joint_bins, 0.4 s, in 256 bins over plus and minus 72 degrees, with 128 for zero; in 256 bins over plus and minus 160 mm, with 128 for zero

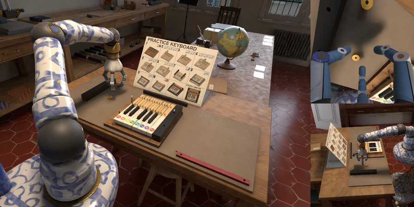R joints -57 56 -60 76 48 75 87, 562 232 75, 0 0 -100, -1 -100 0, 57, tips 0 -36 147, 32 19 147, -32 19 147. Torso joints 495. Base. Camera -172 -371 585, 75 37 -55, 47 -88 5

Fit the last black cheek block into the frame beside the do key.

128 128 128 128 128 128 128 102 128 128 128 128 128 128 128 128 128 128 128 139 128
